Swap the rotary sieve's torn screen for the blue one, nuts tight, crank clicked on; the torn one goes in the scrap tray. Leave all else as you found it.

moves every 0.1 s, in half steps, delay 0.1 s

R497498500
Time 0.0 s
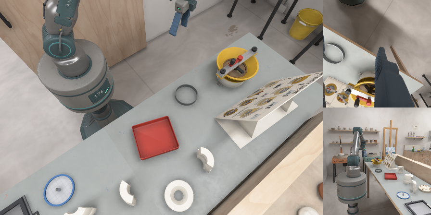C563 R525670454500600500557500582090e442567428

E498510
E493534
E487568
E481599
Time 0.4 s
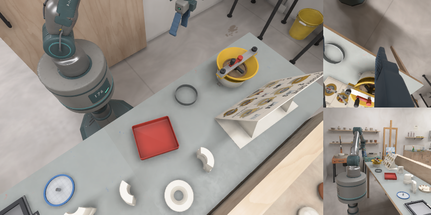C563 R525670454500600500557501582090e442567428

E478618
E477620
E480604
E486572
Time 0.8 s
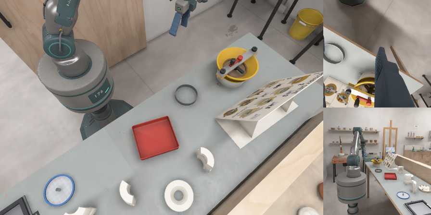C563 R525670454500600500557501582090e442567428

hold
hold
hold
hold
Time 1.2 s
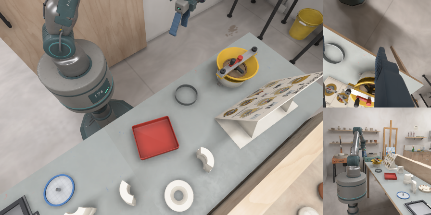C563 R525670454500600500557501582090e442567428

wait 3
E509495
E533481
E567463
E600445
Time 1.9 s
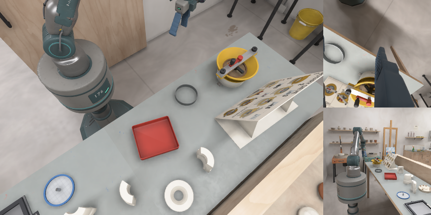C563 R525670454500600500557501582090e442567428

E624431
E633426
E627429
E606441
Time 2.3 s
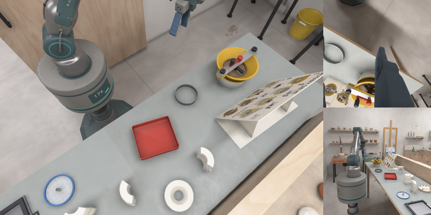C563 R525670454500600500557501582090e442567428

E572460
hold
hold
hold
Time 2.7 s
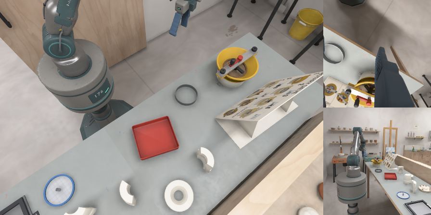C563 R525670454500600500557501582090e442567428

hold
hold
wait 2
B502503500
B506511500
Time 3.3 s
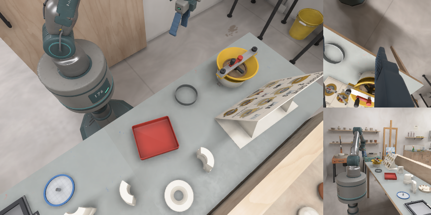C563 R525670454500600500557501582090e442567428

B513523500
B519534500
B524543500
R498498501 B528549500
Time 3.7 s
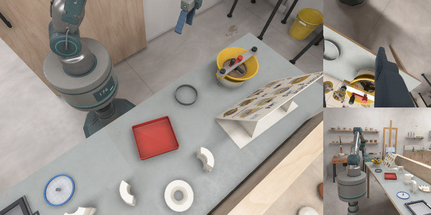C563 R534670458500600500557500582090e451567433

B530554500
B531556500
B531555500
B529551500
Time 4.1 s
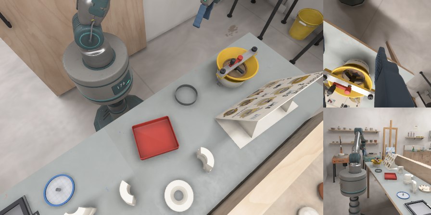C563 R558670470500600500557501582090e474567444

B525545500
B520536500
B515526500
B509515500
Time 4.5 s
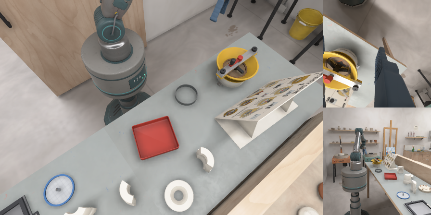C563 R578670479499600499557501582090e494566453

hold
hold
hold
hold
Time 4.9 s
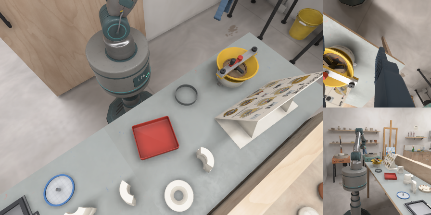C563 R581670480500600500557501582090e498566455

hold
hold
hold
R495498476500508500460
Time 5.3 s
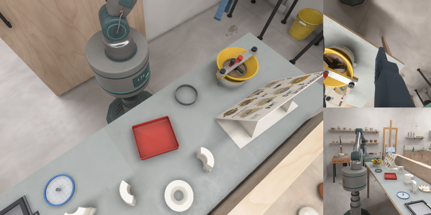C563 R582670481499600500557501582090e498567455

R496500449502518499460
R494500422502526499460
R494500407500532500467
R492502399500536500500
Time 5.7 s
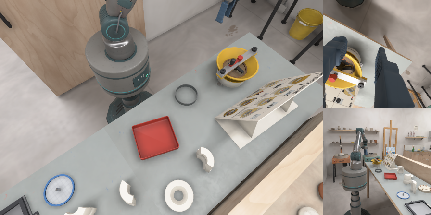C563 R581671471500600500566500575050e497565450

R494504397500536500500
R494502395498536499500
R491502397497536500500
R492502398497536501500
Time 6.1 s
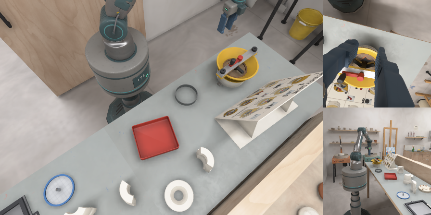C563 R581672449500600501584499554038e495563442

R493502396497536501500
R493502396498536499500
R494504397498536499500
R493508398498536499500
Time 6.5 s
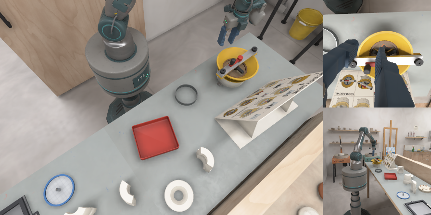C563 R580673427500600501595500530038e495563433

R494516402500536500500
R493532416500534500500
R496544435498530500500
R497542464498522500500
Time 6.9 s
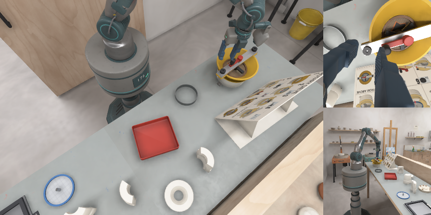C563 R579677406500600501600500504038e498566425

R498530484498512500500
R496518496498506500500
R496508498498504498500
R496502500
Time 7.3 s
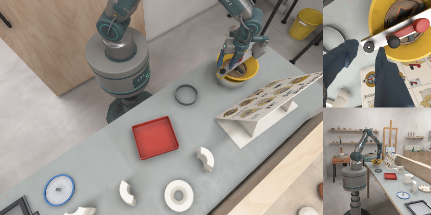C563 R579685401499600501600501492038e501569422

hold
R498498500500500500500
hold
R498500498
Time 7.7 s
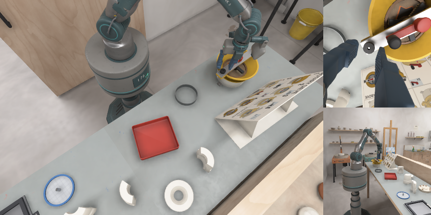C563 R579685401500600500600500491038e501569422

R495514494
R493528493
R495534494
R496530498
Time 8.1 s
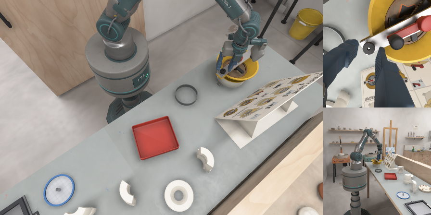C563 R578689400500600500600500491038e502570421

R498520500
R496512500
R496508498
R496506498
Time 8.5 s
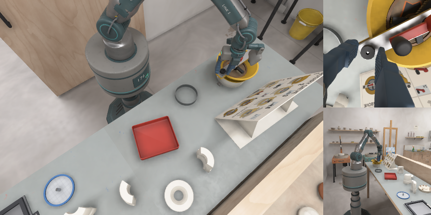C563 R578694400500600500600500491038e505572420

hold
hold
R492500501
R488496501500500500462
hold
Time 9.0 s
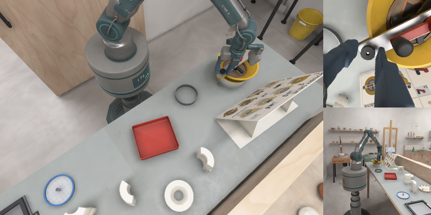C563 R578694400500600500600500491038e505572420

hold
hold
R498496500
hold
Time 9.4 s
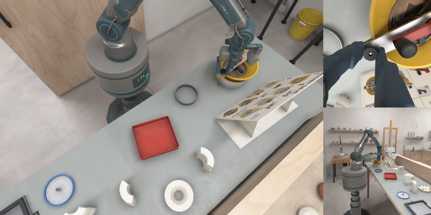C563 R577694400500600500600500491026e504571421

hold
hold
R497496506500452502500
R495496511500406502500
R494496512500386500500
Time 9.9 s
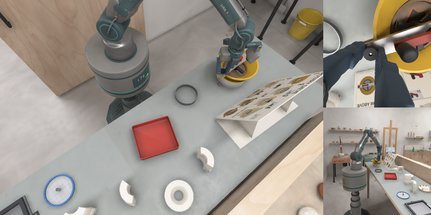C563 R577694401500600500599500515026e504571421

R491496512500386500500
R488496510500386500500
R487496507499386502500
R484496506498384501500
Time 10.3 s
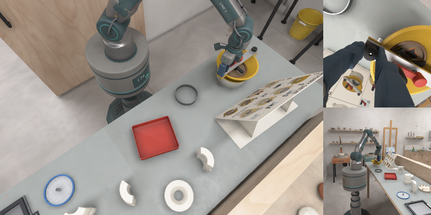C563 R576694403500600500554500584026e503570422

R483496502498384501500
R483496498498386501500
R484496497498386500500
R485496493498386500500
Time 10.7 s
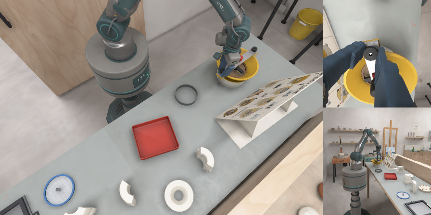C563 R573694404500600500472499596026e502569422

R487496490498384499500
R489496488498384499500
R490496487499386499500
R493496485499386498500
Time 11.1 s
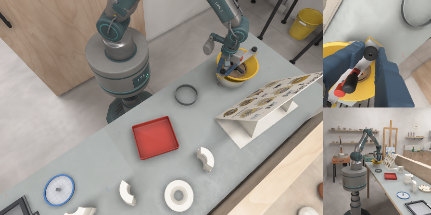C563 R571694402499600500409499541026e500568422

R497496484499386498500
R498496484500386498500
R501496486498386498500
R504496487499386497500
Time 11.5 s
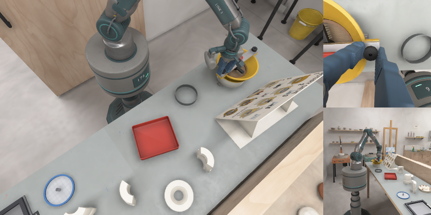C563 R571694400499600500409499458026e500568420

R507496488499392497510
R504496493500432497500
R500496497500476497500
R499496498
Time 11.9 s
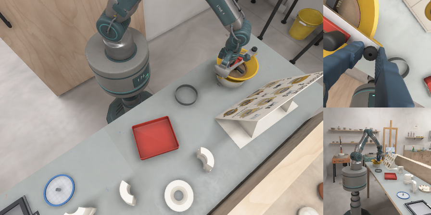C563 R572694398499600500451500413035e501569420

R497496499499510498500
R490496503500550500500
R484496505500594500500
R485496510500616500500
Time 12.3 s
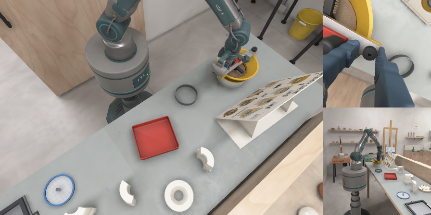C563 R571694398500600500431500428036e501569420

R489496514500620500500
R494498517500622500500
R498498518500622500500
R502498516502620500500
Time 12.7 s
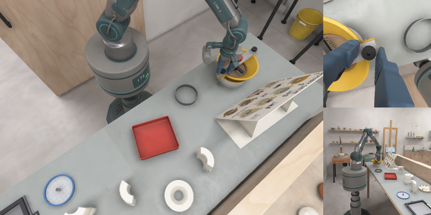C563 R570694401500600499400500509036e499567421

R505498515502620500500
R509498514500620500500
R511496511500620500500
R512496507501620498500
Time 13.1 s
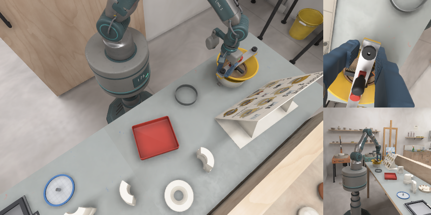C563 R572694404499600499445500583036e500568423

R513498502501620498500
R513498499500620500500
R514496496502620500500
R513498493502620500500
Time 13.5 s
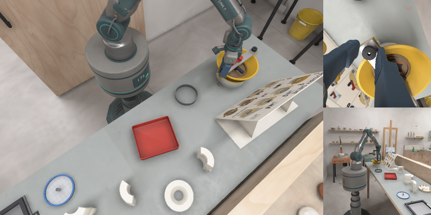C563 R575694405499600500531501595036e502569423

R510498489500620500500
R508496484500620500500
R506496484498620499500
R500498482498620499500
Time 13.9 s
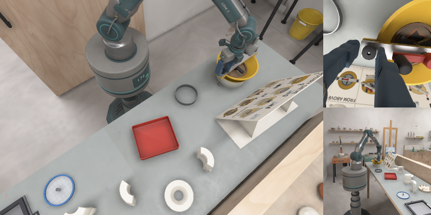C563 R578694402499600500594501535036e504571421

R496498483500620500500
R492498484500620498500
R490498484500620498500
R485496487500620500500
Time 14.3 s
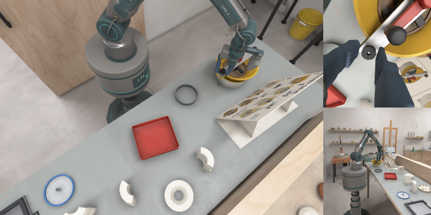C563 R577694399500600500586500449036e504571420

R484496489500620500500
R483498496500620500500
R481500502500612500464
R487498503500570500500
